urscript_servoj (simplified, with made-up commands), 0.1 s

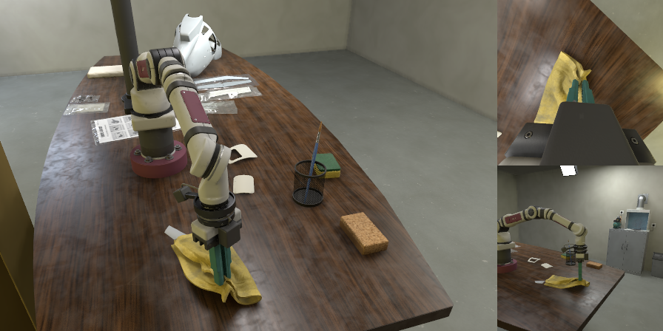R joints 83 66 46 -21 78 -45, 78 -564 67, 3 -4 -100, -87 -50 0, 6. Camera -9 -1053 603, 23 82 -52, 96 -27 0
servoj([1.4427, 1.1523, 0.7953, -0.3594, 1.3553, -0.7864])
rq_move(235)

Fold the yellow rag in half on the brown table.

servoj([1.4570, 1.1215, 0.8062, -0.3518, 1.3622, -0.8432])
